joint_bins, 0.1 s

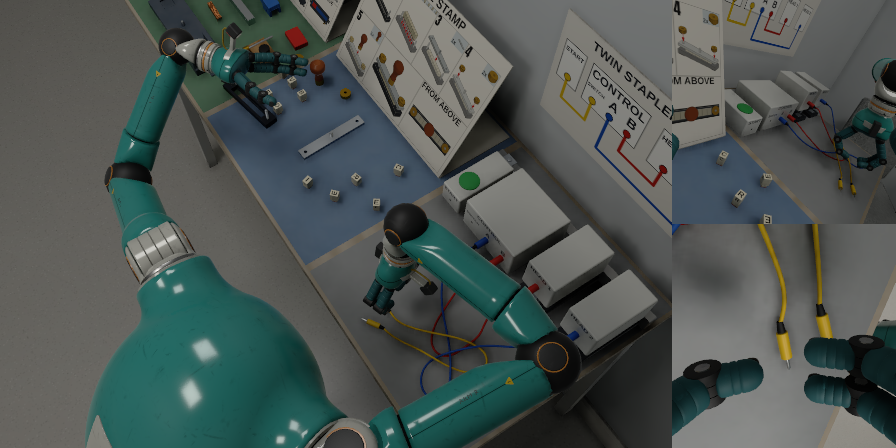R joints 120 48 -69 117 -73 93 89, 365 -29 71, -15 -2 -99, -98 -15 15, 22, tips 0 -20 130, 12 19 131, -12 19 130. L joints 29 62 46 100 -48 79 -113, 463 375 252, 45 -89 -7, -81 -44 39, 126, tips 0 75 145, 12 -74 147, -12 -74 147. Torso joints 341. Base. Camera 16 -400 1310, 26 40 -88, 76 -65 -7

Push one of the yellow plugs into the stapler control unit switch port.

128 123 127 128 125 127 129 44 128 128 128 128 128 128 128 128 128 128 128 128 128 128 128 128 255 128 128 128 128 128 128 128 128 128 128 128 128 128
